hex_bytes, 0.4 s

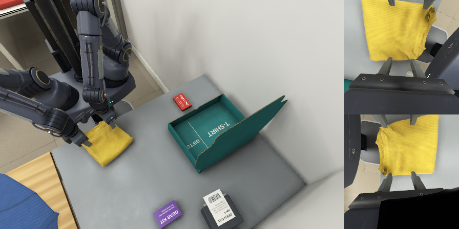R -384 891 398, 10 99 11, 72 1 -69, 52. L -291 893 489, 0 100 1, -72 0 70, 52. Base. Camera 985, 0 86 51, 100 0 0

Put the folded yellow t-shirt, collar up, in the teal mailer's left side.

7FDAEF7E18018D07FC78881A5207DA80C62B8017A0800800800
